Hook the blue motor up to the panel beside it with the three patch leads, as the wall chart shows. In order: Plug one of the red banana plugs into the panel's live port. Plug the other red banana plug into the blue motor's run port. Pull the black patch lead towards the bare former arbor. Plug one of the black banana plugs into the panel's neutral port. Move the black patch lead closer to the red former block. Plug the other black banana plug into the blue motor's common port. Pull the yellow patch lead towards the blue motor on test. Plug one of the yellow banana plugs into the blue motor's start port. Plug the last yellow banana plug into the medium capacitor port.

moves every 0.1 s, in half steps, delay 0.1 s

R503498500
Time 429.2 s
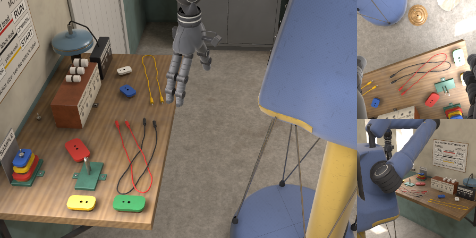C539 R504674503500600500449499414153t500408677i515590678m485590678e505581612

B496502504
B485507516
B472513530
B460517542
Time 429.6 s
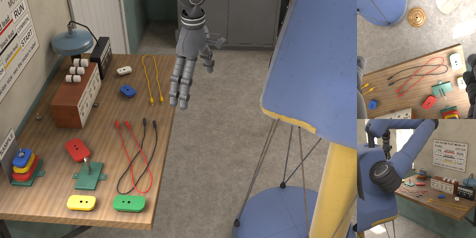C539 R508674496500600499452499412153t500408677i515590678m485590678e505581607

B452520550
B450522553
B452521550
B459518543
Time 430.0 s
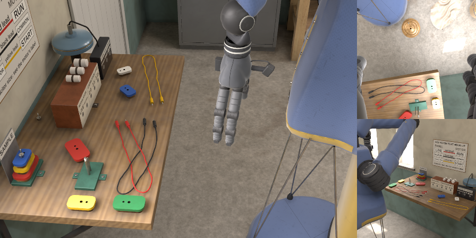C539 R530674466500600500464500407153t500408677i515590678m485590678e512581574

B470513532
B484507517
hold
hold
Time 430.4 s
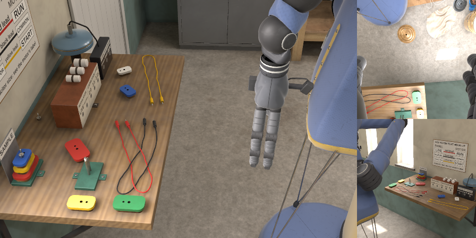C539 R548674447499600500473500404153t500408677i515590678m485590678e519581553

hold
hold
hold
hold
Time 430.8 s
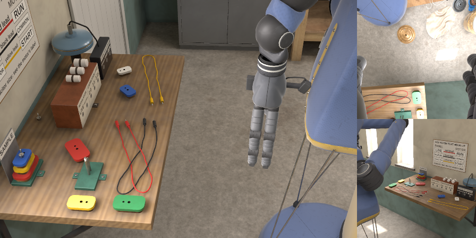C539 R547674447500600499473499404153t500408677i515590678m485590678e519581552

hold
R501498501
hold
hold
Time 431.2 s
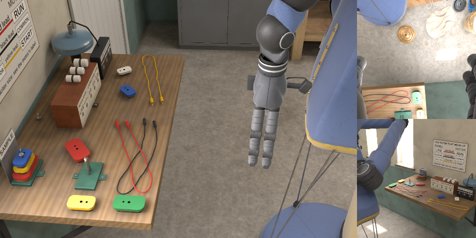C539 R547674447500600499473499404153t500408677i515590678m485590678e519581552

hold
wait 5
R500500503t500501500i500499500m500499500
R487508518t500509500i500491500m500491500e509474524
R469520534t500512500i500488500m500488500e520448545
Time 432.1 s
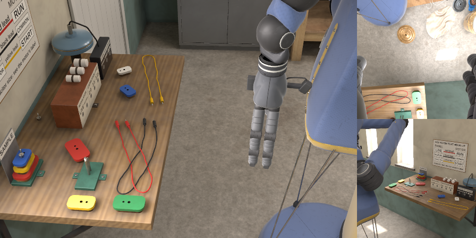C539 R547674447500600500473499404153t500408677i515590678m485590678e519581553

R452528551500504500500t500511500i500489500m500489500e526436560
R441534563500508500500t500509499i500490499m500490499e530436568
R435536569499514499500t500507500i500489500m500489500e517458569
R434536567499520499500t500506500i500489500m500489500e492496568
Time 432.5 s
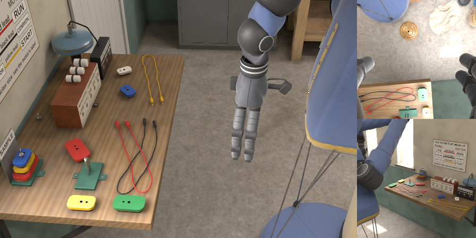C539 R536681457500600501470501404132t500422677i515576679m485576679e525568563

R434538564500522500500t500506500i500488500m500488500e477522566
R434540564499522501500t500507500i500489500m500489500e472532564
R437538564499524501500t500507500i500489500m500489500e475530564
R437538564501524501500t500508500i500488500m500488500
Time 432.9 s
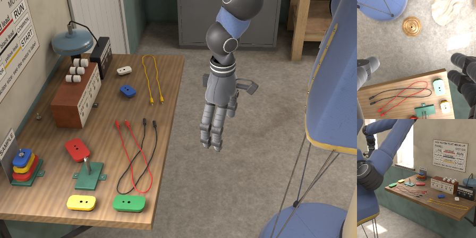C539 R521689472500600500456500410109t500430677i515562678m485562678e522570578

R437538564501522501500t500508500i500488500m500488500
R436538563501522501500t500509500i500488496m500488496
R437540564501522501500t500509500i500488490m500488490e484530553
R436540566501522501500t500509500i500488484m500488484e488528552
